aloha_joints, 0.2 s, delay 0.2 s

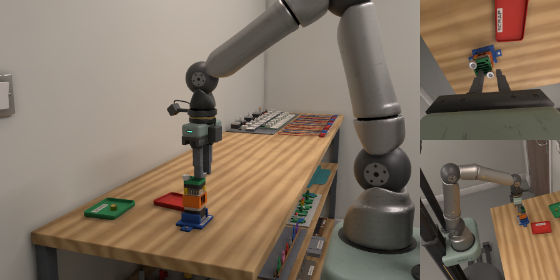R joints 12 9 19 118 -4 54 18, 443 40 128, 0 0 -100, -15 -99 0, 28. Torso joints 432. Camera 59 998 414, 35 -92 -20, -93 -36 0
[0.204, 0.151, 0.332, 2.058, -0.066, 0.943, 0.319, 0.26, 0.432]

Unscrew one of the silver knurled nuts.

[0.115, 0.144, 0.232, 2.061, -0.044, 0.937, 1.191, 0.26, 0.432]
